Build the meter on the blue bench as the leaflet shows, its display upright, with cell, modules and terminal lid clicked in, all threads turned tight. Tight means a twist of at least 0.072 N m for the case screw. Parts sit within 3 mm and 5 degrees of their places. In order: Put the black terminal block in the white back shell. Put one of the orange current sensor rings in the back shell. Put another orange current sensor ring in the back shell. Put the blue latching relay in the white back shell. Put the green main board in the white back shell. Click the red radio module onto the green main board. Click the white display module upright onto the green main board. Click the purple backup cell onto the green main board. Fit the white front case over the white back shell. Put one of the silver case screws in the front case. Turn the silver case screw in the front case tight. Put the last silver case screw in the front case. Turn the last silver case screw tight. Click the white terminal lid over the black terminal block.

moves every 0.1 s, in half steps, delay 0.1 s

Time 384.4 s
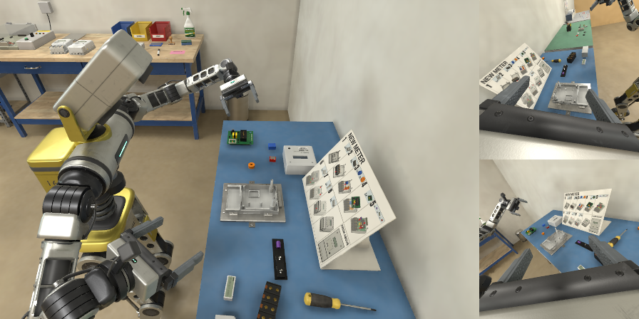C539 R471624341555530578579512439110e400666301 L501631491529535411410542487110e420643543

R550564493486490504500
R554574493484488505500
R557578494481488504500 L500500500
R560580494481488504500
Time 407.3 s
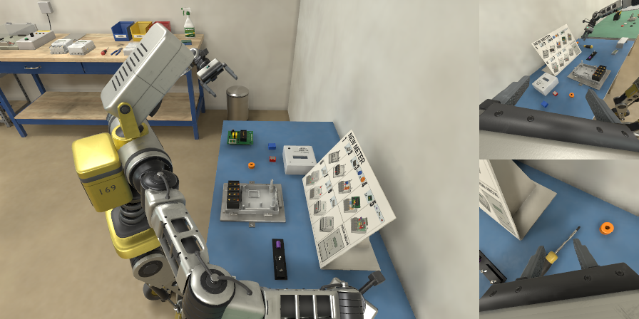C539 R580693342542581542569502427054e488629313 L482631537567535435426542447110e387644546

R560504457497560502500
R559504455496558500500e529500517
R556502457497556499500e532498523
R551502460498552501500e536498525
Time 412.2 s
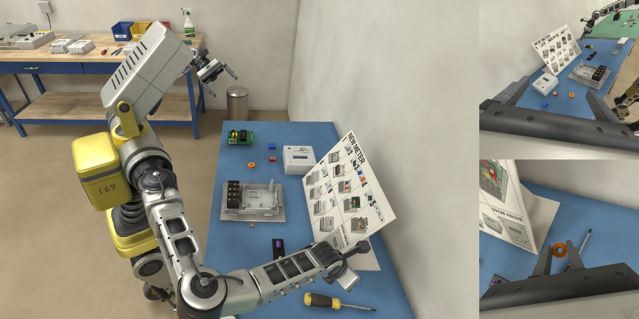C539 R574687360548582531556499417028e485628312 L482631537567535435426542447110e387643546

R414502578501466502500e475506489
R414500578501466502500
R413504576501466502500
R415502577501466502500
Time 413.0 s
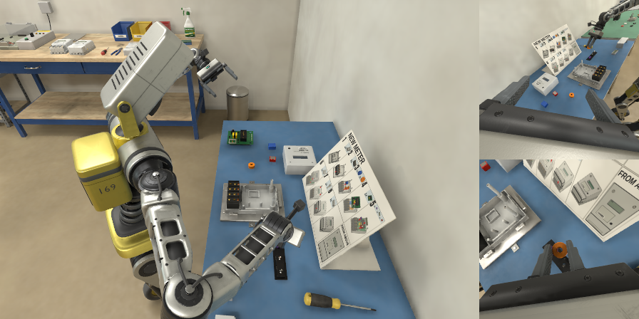C539 R537688392528582550588499452028e478628309 L482631537567535435426542447110e387644546

R414500575501468502500
R419504579501468502500
R426508582500468500500
R436514588500470500500
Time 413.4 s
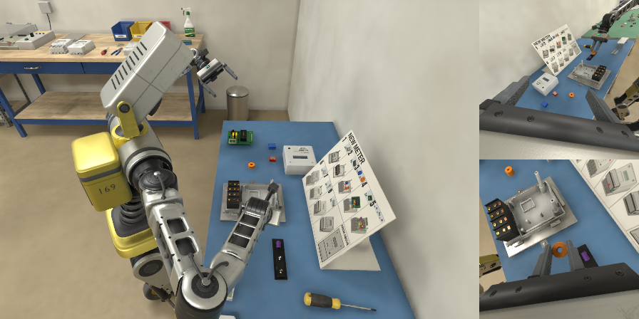C539 R520689409515582555597499474028e485628312 L482631537567535435426542447110e387644546

R446520593501472502500e590508565
R460526596501474502500e596504582
R477528593500478500500
R487526575500484500500
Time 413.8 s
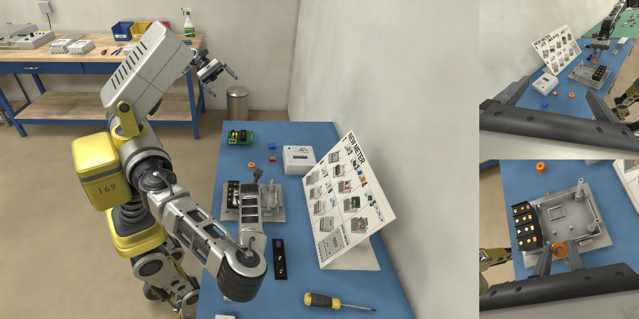C539 R509693429503582557600500494028e503629325 L482631537567536435426542447110e387644546

R494520555500490500500
R499510529
R500504512
hold
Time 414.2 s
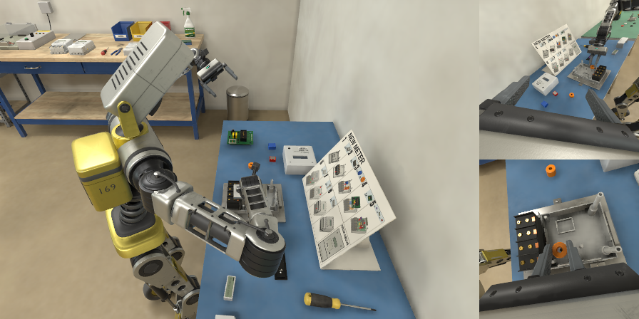C539 R508697439500582557600500501028e513631338 L482631537567536435426542447110e387644546

R501500502
hold
hold
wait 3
R499512498
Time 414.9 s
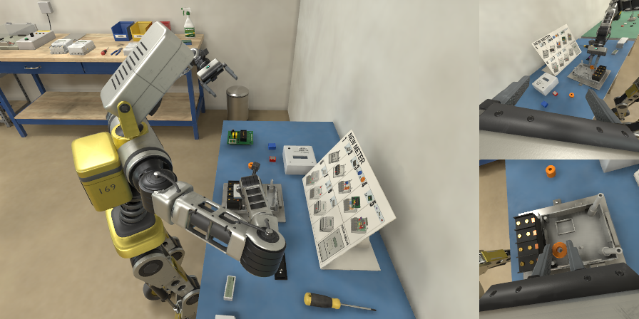C539 R508697439500582557600500501028e514631339 L482631537567535435426542447110e387644546

R499524498
R499528498
R499526498
R500524500
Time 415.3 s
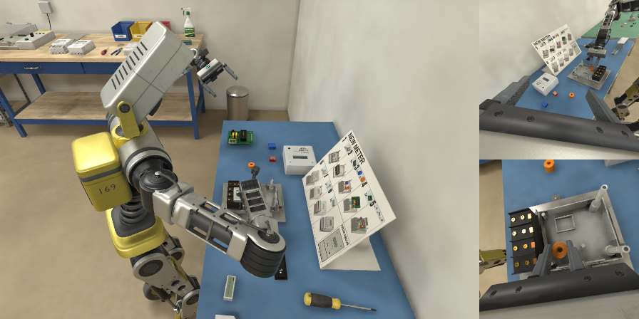C539 R508702439500582557600500500028e514633339 L482631537567535435426542447110e387644546

R500520500
R500512500
hold
hold
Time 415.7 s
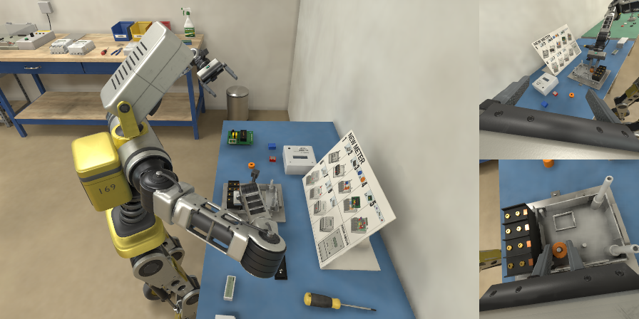C539 R508705439500582557600500501028e514635340 L482631537567535435426542447110e387644546

R500500500500500500500
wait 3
R500500500500500500510
R500500500500500500509
hold
hold
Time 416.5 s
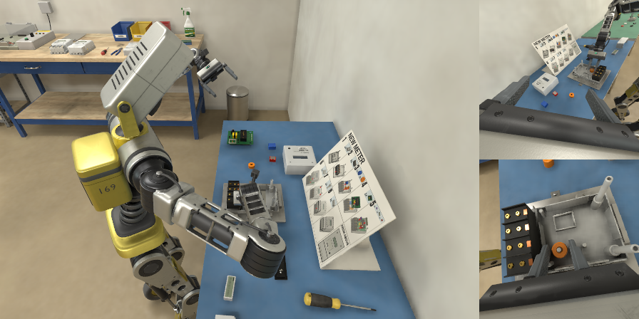C539 R508705439500582557600499501037e514635340 L482631537567535435426542447110e387644546

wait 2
R500470500
R499442503
R501428518501502502500
R502432538503502501500
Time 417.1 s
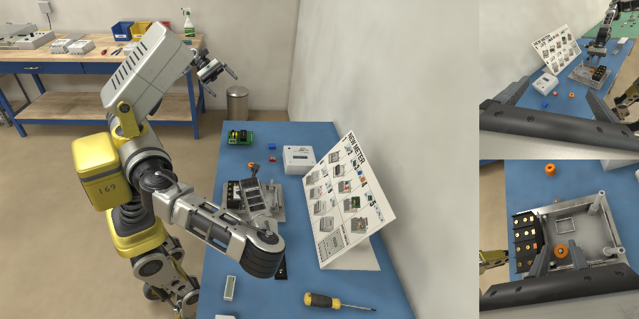C539 R508697439500582557600500500037e513633339 L482631537567535435426542447110e387644546

R505458570509504499500
R505486597513506499500e538504580
R505500609514508501500
R506500611513508499500
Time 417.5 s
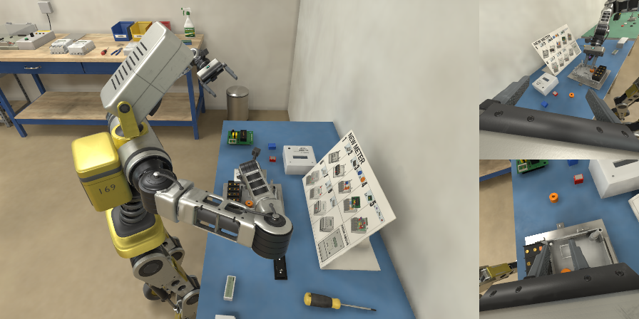C539 R509689456502578563600500497037e519631349 L482631537567536435426542447110e387644546

R505502609516506500500
R508504610516506500500
R508510607515508498500e504536588
R507516601515508498500e498534583
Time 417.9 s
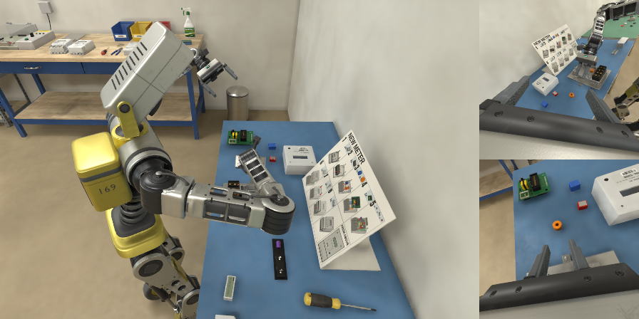C539 R510690479506571570600500492037e523637369 L482631537567536435426542447110e387644546

R503526575513506499500e492540561
R502532546509504499500
R502524520
R501514506
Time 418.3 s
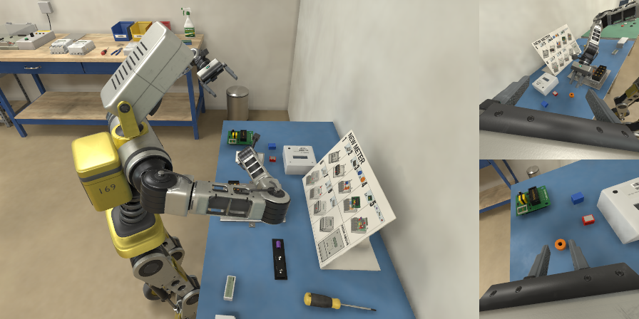C539 R511695493509565575599500488037e522645382 L482631537567536435426542447110e387644546

R502506499502502499500
hold
hold
hold
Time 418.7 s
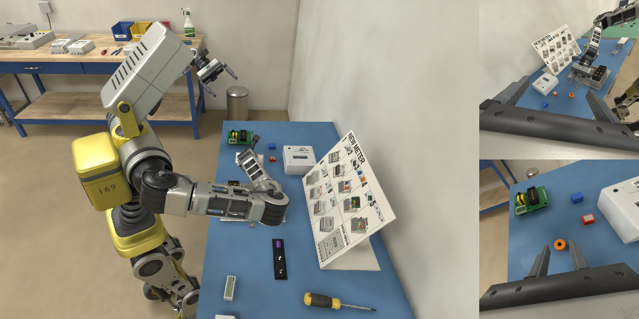C539 R511696493510565576599500487037e522647383 L482631537567535435426542447110e387644546

hold
R499516514500500500516
R500532528
R500544535500498500500
R501546532
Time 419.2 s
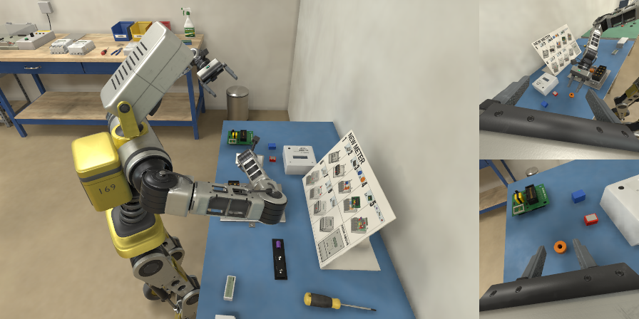C539 R511700497509565576599500487053e521649386 L482631537567535435426542447110e387644546

R500538523
R500526512
R500514504
R501506502
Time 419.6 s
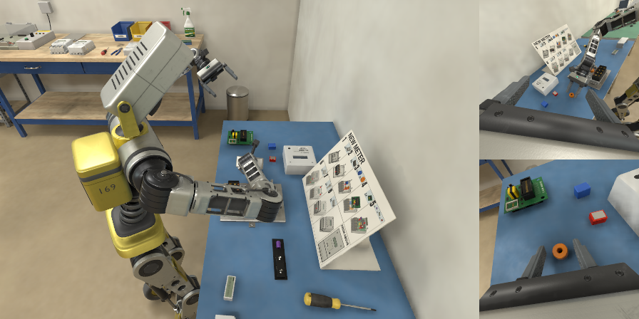C539 R511708501509565576599500488053e518654391 L482631537567535435426542447110e387644546

R501502502
hold
hold
hold
R500500500500500500460
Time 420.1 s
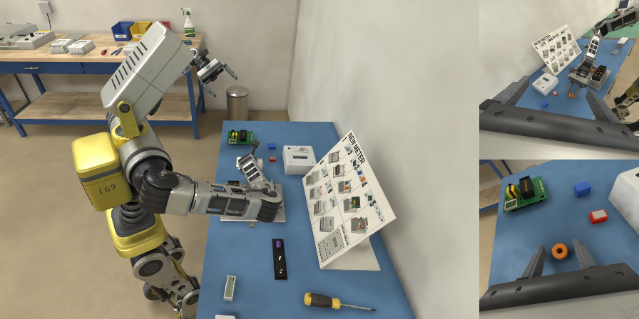C539 R511708502509565576599500488053e518654391 L482631537567535435426542447110e387644546

R500500500500500500460
R500500500500500500467
hold
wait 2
R500468500e509476499
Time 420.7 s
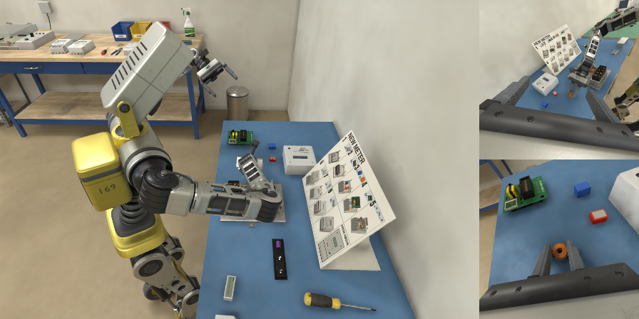C539 R511708502509565576599500488029e518654391 L482631537567535435426542447110e387644546

R501436497e516456492
R502414485500498500500e521442480
R504414467500496500500e521442462
R508434439501494502500e519448435
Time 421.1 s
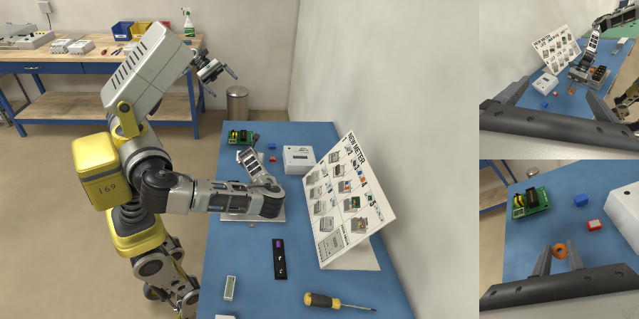C539 R512697500509565576599500488029e521647389 L482631537567535435426542447110e387644546

R513462413500494500500
R515484397500494500500
R512494392500494500500
R512500392500494500500e484474393
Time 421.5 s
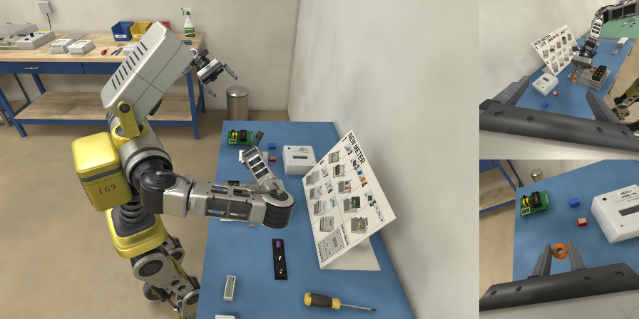C539 R514687484506564576600500492029e524638372 L482631537567535435426542447110e387644546

R515502393498494501500e477470395
R515504393499494503500e468470396
R515506393e459472396
R514514396500496500500e453478407
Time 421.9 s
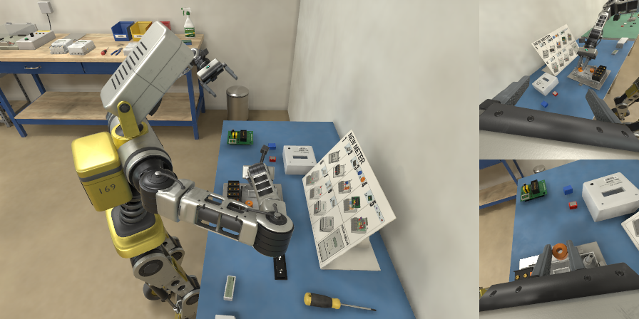C539 R517687461503564576600500496029e519633349 L482631537567535434426542447110e387644546

R512526404500494500500
R510536431
R507540461500498500500
R502532485
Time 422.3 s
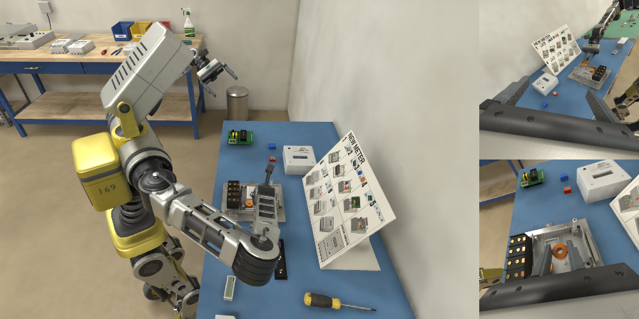C539 R519691441500564577600501499029e509630333 L482631536567535435426542447110e387644546

R500516496
R499506498
hold
hold
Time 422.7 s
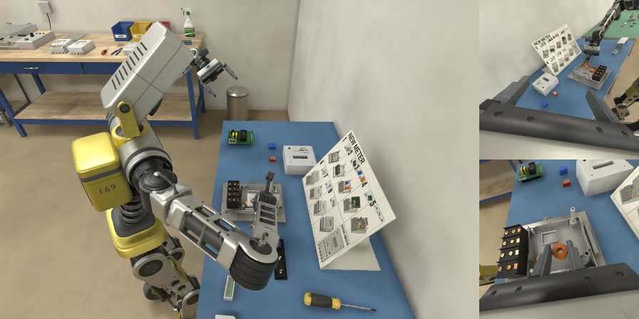C539 R520696439500564577600500500029e509632332 L482631537567535435426542447110e387644546

hold
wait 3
R498512501500498500500
R498526501
R500530500
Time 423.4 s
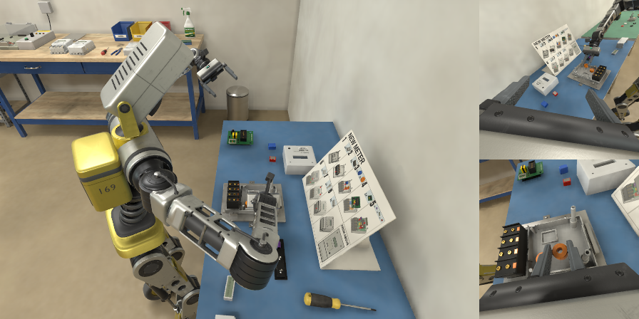C539 R519698439499564577600500500029e509632332 L482631537567535435426542447110e387644546

R500526500
R500524500
R500522500
R500514500
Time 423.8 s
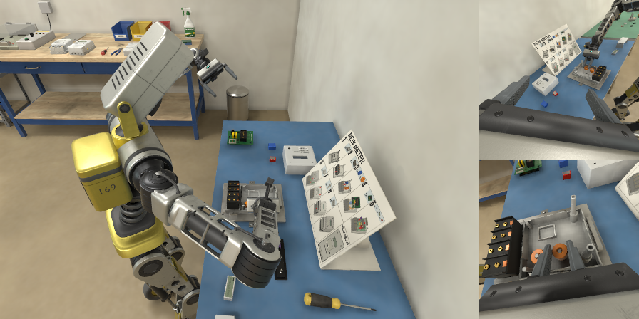C539 R519703439499564577600500500029e510634334 L482631537567535435426542447110e387644546

hold
hold
R500500500500500500510
R500500500500500500509
hold
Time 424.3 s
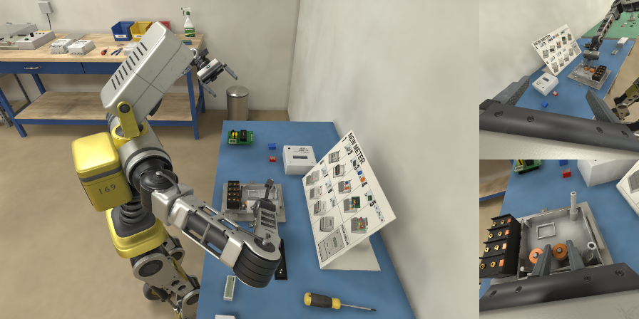C539 R519704439499564577600500500037e510635335 L482631537567535435426542447110e387644546

R500500500
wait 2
R500476500
R500448500
R500424500
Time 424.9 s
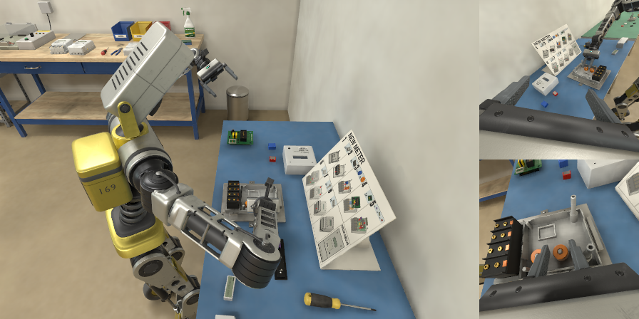C539 R519701439500564577600500500038e510634334 L483631537567535435426542447110e387644546

R500414500
R500414500e488474484
R500424500e490476487
R498444501
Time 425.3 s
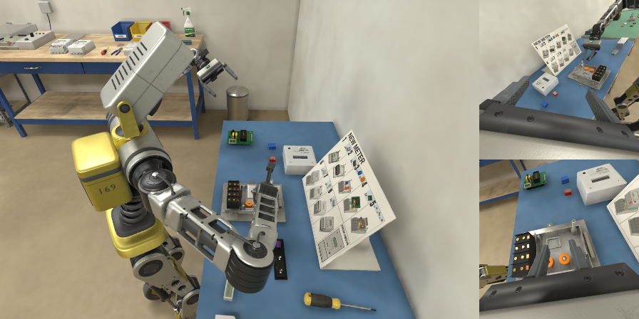C539 R519683439500564577600500500038e507629329 L482631537567535435426542447110e387644546

R498464501
R501480502
hold
hold
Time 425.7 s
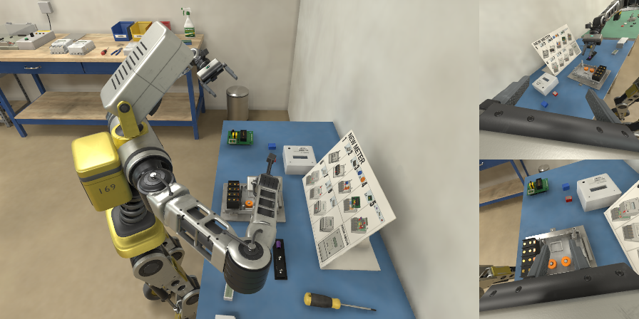C539 R519676439499564577600500500038e506627328 L482631537567535435426542447110e387644546

hold
R500500500 B500500497
B500500492
B500500489
B499500492
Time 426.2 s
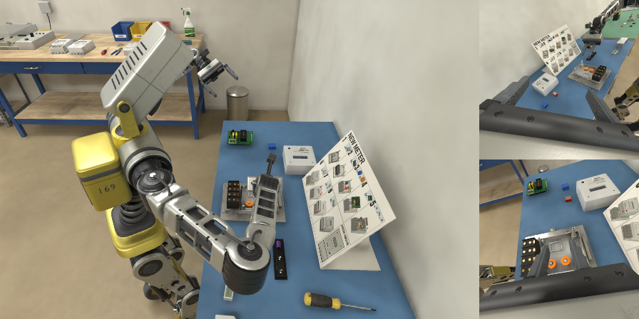C539 R519676438500564577600500499038e505627327 L484631536566535434426542448110e388644546

B491500498
B477500501
B461500501
B450500500
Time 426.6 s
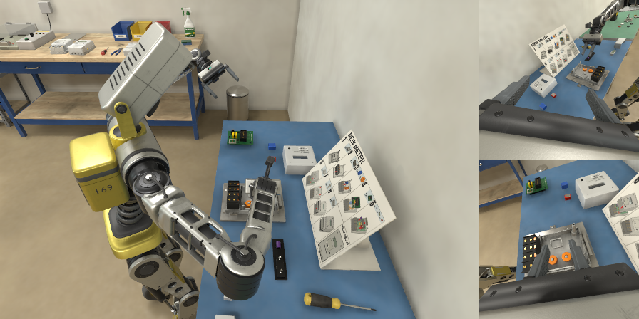C539 R517677435501564577600501498038e500627324 L482632533565536433425542449110e386644544

B446500500
B449500501
B458500501
B473500500
